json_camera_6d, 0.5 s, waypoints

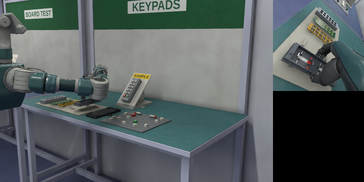R -304 56 1825, 0 98 20, -77 -13 63, 47, tips 15 16 124, 23 78 125, 7 78 125, -10 42 57, -22 42 52. Base. Camera 1300, 0 -98 -20
{"arm": {"position": [-0.304, 0.056, 1.825], "rotation": [-0.643, 0.155, -0.750, -0.766, -0.129, 0.630], "gripper": 0.047, "thumb": [0.015, 0.016, 0.124], "index": [0.023, 0.078, 0.125], "middle": [0.007, 0.078, 0.125], "ring": [-0.010, 0.042, 0.057], "little": [-0.022, 0.042, 0.052]}, "base": [0.000, 0.000, 0.000]}

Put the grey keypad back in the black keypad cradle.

{"arm": {"position": [-0.211, 0.076, 1.751], "rotation": [-0.642, 0.153, -0.751, -0.766, -0.127, 0.630], "gripper": 0.032, "thumb": [0.016, 0.034, 0.121], "index": [0.023, 0.070, 0.124], "middle": [0.006, 0.068, 0.123], "ring": [-0.010, 0.043, 0.056], "little": [-0.022, 0.042, 0.051]}, "base": [0.000, 0.000, 0.000]}
